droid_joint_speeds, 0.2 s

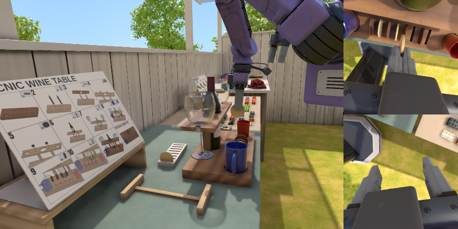R joints 153 74 46 117 -30 -106 13, 429 -297 1125, 10 18 -98, 87 -50 -1, 70. L joints 138 19 46 123 -45 -61 123, 384 76 972, 6 5 -100, 49 -87 -1, 4. Torso joints 771. Base. Camera -105 809 1153, 75 -62 -24, -64 -76 -5

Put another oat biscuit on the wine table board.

[0.01, 0.00, 0.00, 0.00, 0.01, -0.02, 0.01, 0.25, -0.47, -0.67, -0.15, -0.36, -0.54, 0.46, 0.36, 0.94, -0.004, 0.000, 0.000, 0.00]
